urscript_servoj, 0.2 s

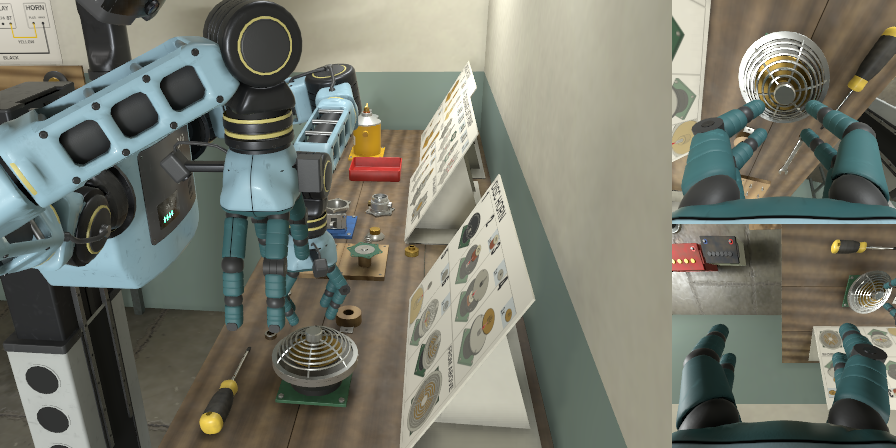R joints -11 108 43 108 -61 112 123, 360 -364 351, 0 0 -100, 0 100 0, 112, tips 19 -66 131, 19 66 131, -19 66 131, -19 -66 131. L joints 100 8 -98 106 -82 81 -62, 337 -55 125, -1 1 -100, -93 -37 1, 41, tips 18 30 131, 19 -27 131, -19 -28 131, -19 28 131. Torso joints 700. Base. Camera 495 -879 644, -12 90 -41, 99 12 -3
servoj([-0.1879, 1.8907, 0.7462, 1.8864, -1.0665, 1.9545, 2.1384]) # right
rq_move(0) # right
set_thumb([0.019, -0.066, 0.131]) # right
set_index([0.019, 0.066, 0.131]) # right
set_middle([-0.019, 0.066, 0.131]) # right
set_ring([-0.019, -0.066, 0.131]) # right
servoj([1.7445, 0.1439, -1.7174, 1.8479, -1.4252, 1.4125, -1.0851]) # left
rq_move(161) # left
set_thumb([0.018, 0.030, 0.131]) # left
set_index([0.019, -0.027, 0.131]) # left
set_middle([-0.019, -0.028, 0.131]) # left
set_ring([-0.019, 0.028, 0.131]) # left
set_torso([0.700])
set_base([0.000, 0.000, 0.0000])

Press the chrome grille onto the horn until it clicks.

servoj([1.8073, 0.2350, -1.6467, 1.9624, -1.3562, 1.4691, -1.0567]) # left
rq_move(165) # left
set_thumb([0.018, 0.028, 0.131]) # left
set_index([0.019, -0.027, 0.130]) # left
